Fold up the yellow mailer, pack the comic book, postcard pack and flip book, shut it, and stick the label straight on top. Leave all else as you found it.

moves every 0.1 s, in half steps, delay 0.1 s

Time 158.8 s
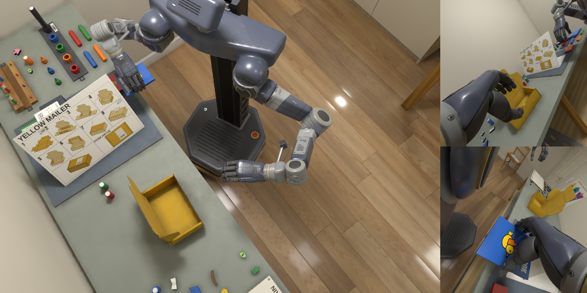C570 R394830450499600499559500419096t516488623i521604624m504604625r487604622l472596607e371838520 L493814341443582505582557491049t514485624i521421625m504421625r487421622l473418610e574824392

R581444447e415386443
R575444435e419372421
R569446427498500498500e435368405
R563448419
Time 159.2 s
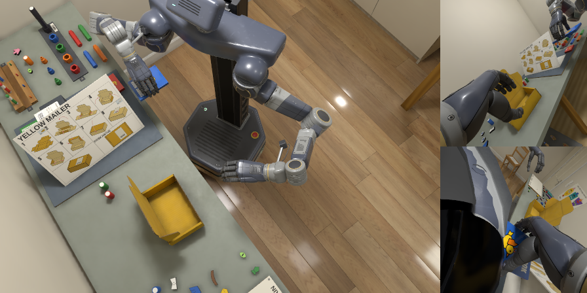C570 R410819437500600500558500419096t515488623i521604624m504604625r487604622l472596607e353814509 L493814341443582505582557491049t514485624i521421625m504421625r487421622l473418610e574824392

R557452411498502498500
R541464427
R519480462
hold
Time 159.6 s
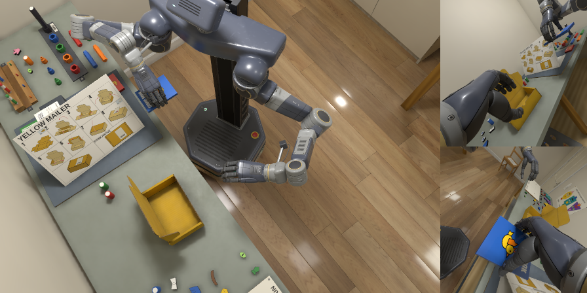C570 R421811421500600500557500418096t515488623i521604624m504604625r487604622l472596607e347790486 L494814341443582505581557492049t514485624i521421625m504421625r487421622l473418610e574824392

hold
hold
hold
hold
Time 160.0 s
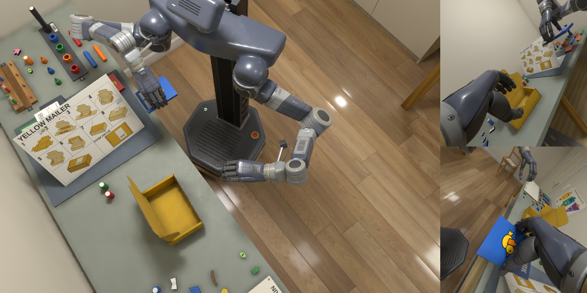C570 R420810421501600499557499418096t515488623i521604624m504604625r487604622l472596607e347789485 L494814342443582505581557491049t514485624i521421625m504421625r487421622l473418610e574824392

hold
R506498492e498502478
R512498476e497508446
R521500450e499512412
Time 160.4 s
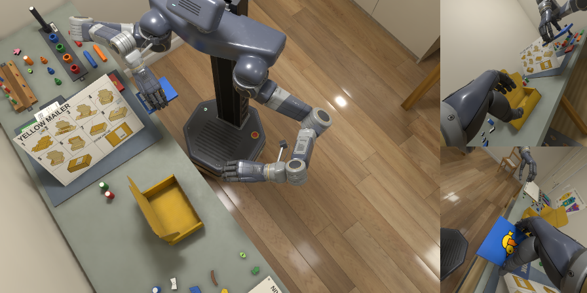C570 R421810419501600499557499418096t515488623i521604624m504604625r487604622l472596607e346790483 L494814341443582505581557491049t514485624i521421625m504421625r487421622l473418610e574824392

R531502430e509496400
R539502413
R541502405
R541502403
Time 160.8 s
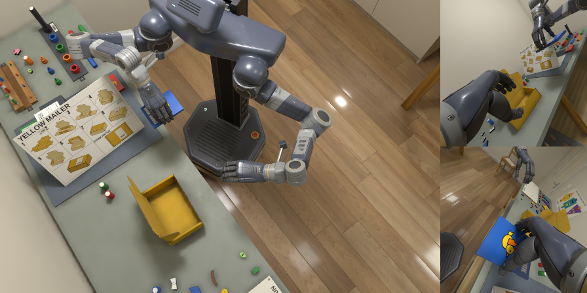C570 R428811402501600500557499418096t515488623i521604624m504604625r487604622l472596607e348788463 L493814341443582505582557491049t514485624i521421625m504421625r487421622l473418610e574824392

R541502401e537476417
R537504399t498519505i500487503r501497501e541478423
R535506399
R533508400498502500500
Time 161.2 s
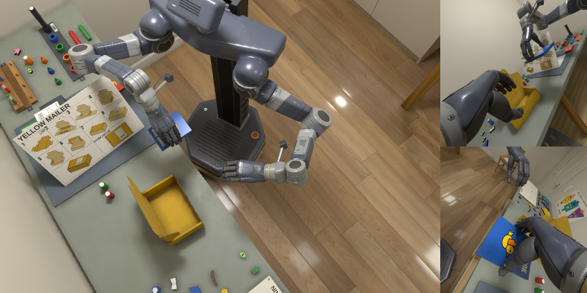C570 R436812380501600500557500418096t515487622i521604624m504604625r488604622l472596607e356783444 L494814341443582505582557491049t514485624i521421625m504421625r487421622l473418610e574824392

R529512400
R523518400t502511501i500493500m500496500r499501499l499500500
R519522400t502506501l500499500e551514443
R512528398496502500500t501490497i501504498m500496500r499499499l500495502e551514449
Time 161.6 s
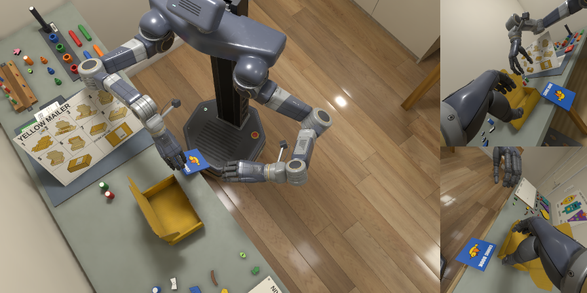C570 R442816358501600500557500418070t515509627i520589627m504599625r488602623l472595607e367785428 L494814341443582505582557491049t514485624i521421625m504421625r487421622l473418610e574824392

R503534400t500488497i501503499m500495500r500497499l500494502
R491540412498502500500i500501499m500495500r500496500l500494501
R489528450t500497499i500497500m500495500r500496500l500496500
R492510486t500503500i500496500m500495500r500495500
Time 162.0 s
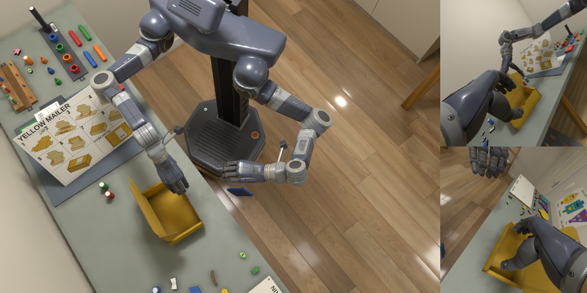C570 R443824337500600500556500417078t515499625i521591626m504593625r487599622l473585610e378789418 L494814341443582505581557491049t514485624i521421625m504421625r487421622l473418610e574824392

R496498504t500504500i500496500m500495500l499502499
Ri500496500m500495500r500495500l499503498
Rt500503500i500496500m500495500r500495500l499503498
Rt500503500i500496500m500495500r500495500l499505498
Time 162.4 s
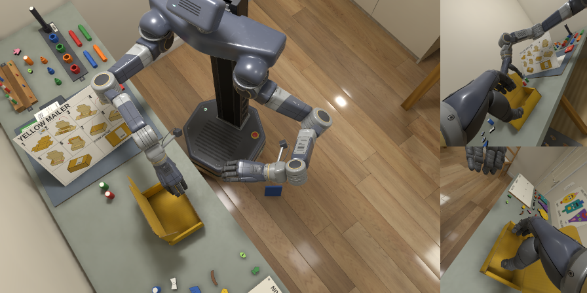C570 R442824337500600499556499417069t515502625i521586626m504587625r487593622l474582611e378790417 L494814341443582505581557491049t514485624i521421625m504421625r487421622l473418610e574824392

Rt500503500i500496500m500495500r500495500l499508498
Rt500503500i500496500m500495500r500495500
Rt500503500i500495500m500495500r500495500
Rt500504500i500495500m500495500r500495500
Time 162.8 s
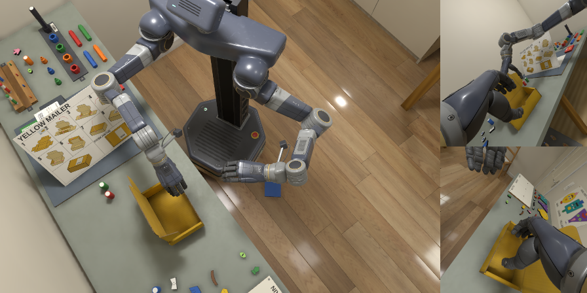C570 R442824337500600499556499417060t515506625i521581626m504581626r488587622l473589609e378790417 L494814341443582505581557491049t514485624i521421625m504421625r487421622l473418610e574824392

Ri500495500m500495500r500495500
Rt500504500i500495500m500495500r500495500
Rt500504500i500494500m500495500r500495500
Rt500504500i500494500m500495500r500495500
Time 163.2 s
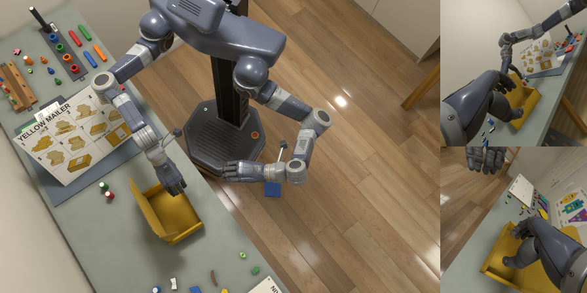C570 R442824337500600499556499417050t515510625i521575626m504575625r488581622l473590609e378790417 L494814341443582505581557491049t514485624i521421625m504421625r487421622l473418610e574824392

Rt500504500i500494500m500495500r500495500
Rt500504500i500494500m500495500r500495500
Rt500505500i500494500m500495500r500495500
Rt500505500i500494500m500495500r500495500
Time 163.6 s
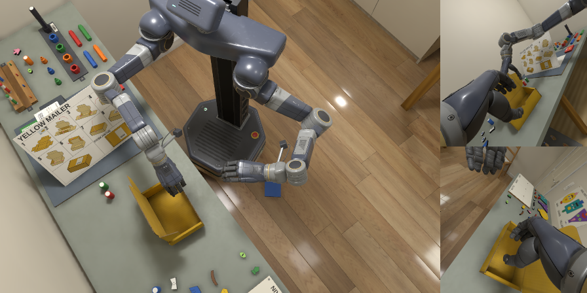C570 R442824337500600499556499417039t515514625i521568626m504569626r488575622l473590609e378790417 L494814341443582505581557491049t514485624i521421625m504421625r487421622l473418610e574824392

Rt500505500i500494500m500495500r500495500
Rt500505500i500494500m500494500r500495500
Rt500505500i500494500m500494500r500495500
Rt500506500i500493500m500494500r500495500
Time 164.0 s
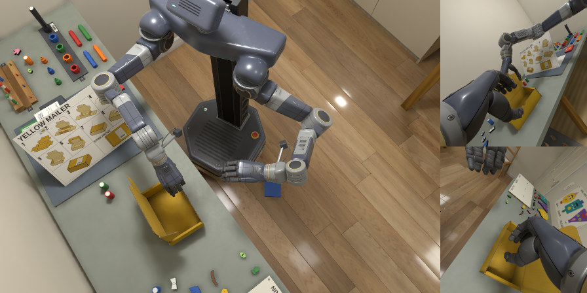C570 R442824337500600499556499417026t515520625i521560626m504563626r488569622l473590609e378790417 L494814341443582505581557491049t514485624i521421625m504421625r487421622l473418610e574824392

Rt500506500i500493500m500494500r500495500
Rt500506500i500493500m500494500r500495500
Rt500506499i500495499m500494499r500495500
Rt500506499m500494499r500495500
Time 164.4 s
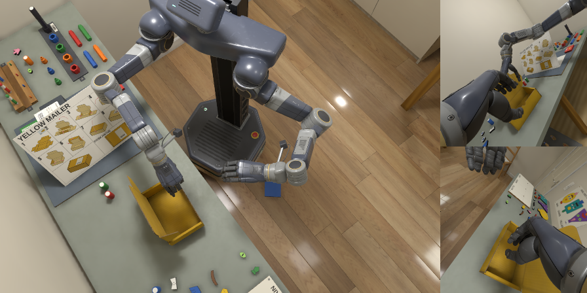C570 R442824337500600499556499417012t515527625i521553626m504555626r488563622l473590609e378790417 L494814341443582505581557491049t514485624i521421625m504421625r487421622l473418610e574824392

Rt500505500m500496500r500495500
Rr500495500
Rt499503500r500495500
Rt499505500r500495500
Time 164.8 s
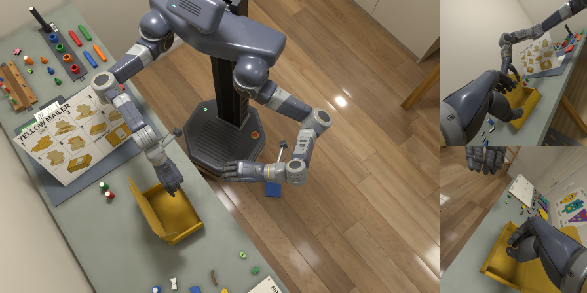C570 R442824337500600499556499417003t516532625i521550625m504551626r488557622l472590609e378790417 L494814341443582505581557491049t514485624i521421625m504421625r487421622l473418610e574824392

Rt500505500r500495500 B499501504
Rt500505500 B498503511
Rt500505500 B496505519
Rt500505500 B494507526
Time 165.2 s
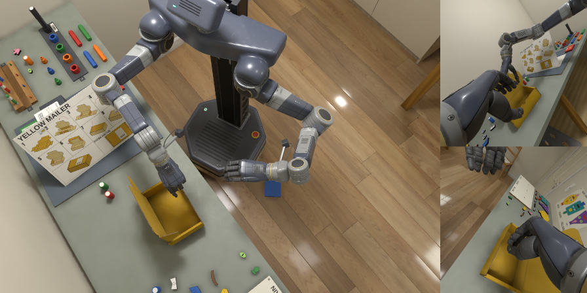C570 R446824336501600499558499418000t515538625i521551625m504550626r488552622l472590609e380790416 L497814342443582504582557493049t514485624i521421625m504421625r487421622l473418610e576824394

Rt500505500 B492508534
Rt501505498i500497499m500499499 B490510541
Rt501511495i499493497m500497498 B488512547
Rt501511495 B487513553
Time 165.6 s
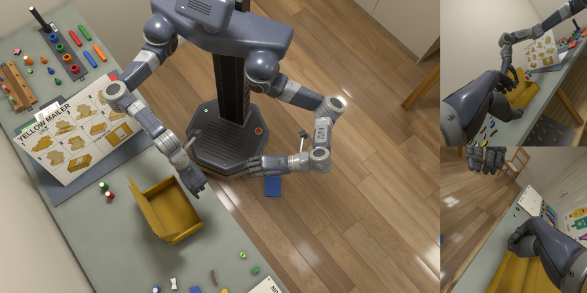C570 R466824335501600499566499425000t515541625i521551625m504550625r488551622l472590609e390790408 L516814346443582498582557502049t514485624i521421625m504421625r487421622l473418610e588824405

Rt500503499i500497499m500499500 B486514559
B485515565
B484517569
Rt501503499 B482518573
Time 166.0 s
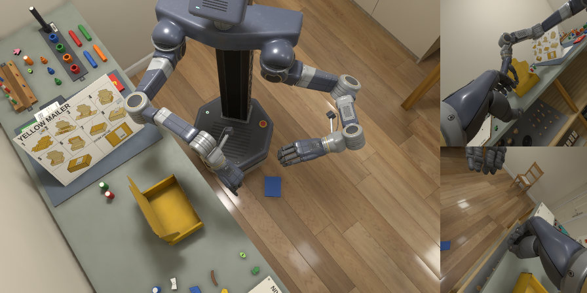C570 R500824338501600499579499439000t514541624i521551625m504550625r488551622l472590609e411790396 L547814358444582487580557517049t514485624i521421625m504421625r487421622l473418610e605824428

Ri499497499 B481519577
B481519580
B481519581
B480519582
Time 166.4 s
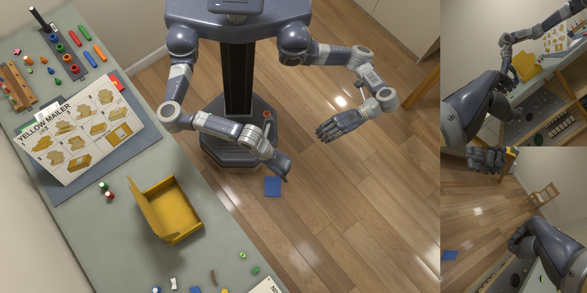C570 R541824351501600500591499459000t515541624i521551625m504549625r488551622l472590609e440790386 L583814381449582474574557536049t514485624i521421625m504421625r487421622l473418610e622824463

B479519583
B479520583
B480520582
B481519580
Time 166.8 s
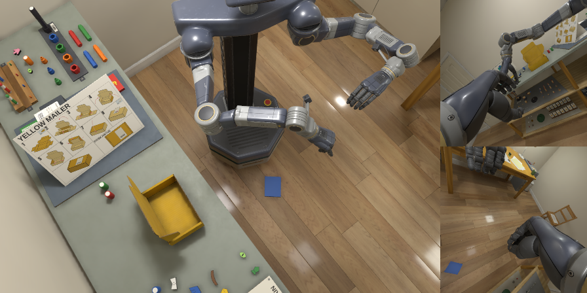C570 R580824375501600500599499483000t515541624i521551625m504549625r488551622l472590609e474790384 L613814415457582462562557553049t514485624i521421625m504421625r487421622l473418610e631824503

B482518578
B482518574
B483517571
B484516566
